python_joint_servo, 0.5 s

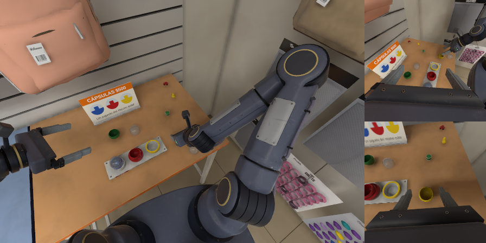R joints 31 38 43 145 42 -49 115, 401 -148 91, 64 11 -76, 17 -98 0, 71. L joints 24 -3 -2 124 50 60 57, 382 198 282, 43 -75 -50, -89 -46 -6, 110. Torso joints 535. Base. Camera 40 -25 718, 54 -20 -82, -34 -94 0
right.servo_j([0.546, 0.660, 0.752, 2.528, 0.726, -0.861, 2.010])
right.gripper.move(0.071)
left.servo_j([0.423, -0.051, -0.029, 2.160, 0.881, 1.042, 0.997])
left.gripper.move(0.110)
torso.move(0.535)
base.move(0.000, 0.000, 0.000)

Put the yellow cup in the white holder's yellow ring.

right.servo_j([0.546, 0.779, 0.700, 2.500, 0.629, -0.929, 2.024])
